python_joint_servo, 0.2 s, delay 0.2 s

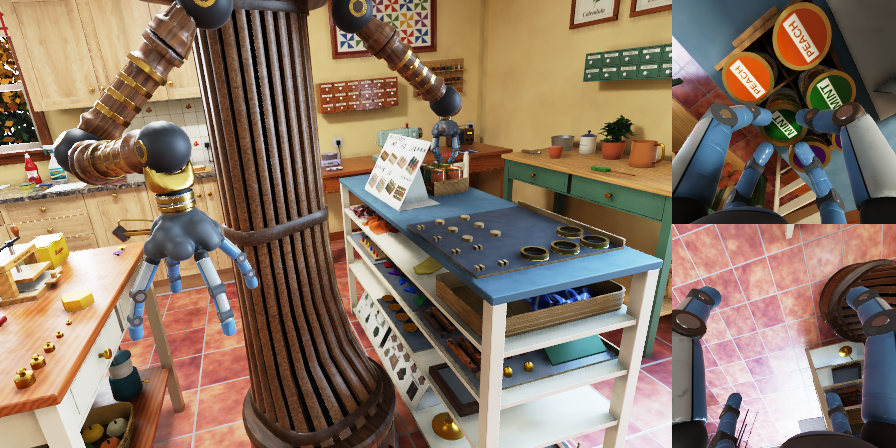R joints -62 -48 69 122 45 -98 -81, 376 -506 155, 0 0 -100, 0 100 0, 195, tips 0 -110 179, 109 0 179, 0 109 179, -109 0 179. L joints 61 47 69 75 -43 -94 -54, -13 906 139, 0 0 -100, -31 -95 0, 50, tips 0 35 179, 35 0 179, 0 -35 179, -35 0 179. Torso joints 642. Base. Camera 1030 -733 505, -71 62 -33, 68 73 -9
right.servo_j([-1.086, -0.845, 1.209, 2.137, 0.784, -1.705, -1.406])
right.gripper.move(0.195)
right.move_thumb(0.000, -0.110, 0.179)
right.move_index(0.109, 0.000, 0.179)
right.move_middle(0.000, 0.109, 0.179)
right.move_ring(-0.109, 0.000, 0.179)
left.servo_j([1.071, 0.815, 1.207, 1.306, -0.747, -1.642, -0.946])
left.gripper.move(0.050)
left.move_thumb(0.000, 0.035, 0.179)
left.move_index(0.035, 0.000, 0.179)
left.move_middle(0.000, -0.035, 0.179)
left.move_ring(-0.035, 0.000, 0.179)
torso.move(0.642)
base.move(0.000, 0.000, 0.000)

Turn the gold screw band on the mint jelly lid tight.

right.servo_j([-1.085, -0.844, 1.208, 2.136, 0.783, -1.704, -1.407])
left.servo_j([1.036, 0.902, 1.355, 1.303, -0.870, -1.567, -0.186])
left.move_ring(-0.034, 0.000, 0.179)
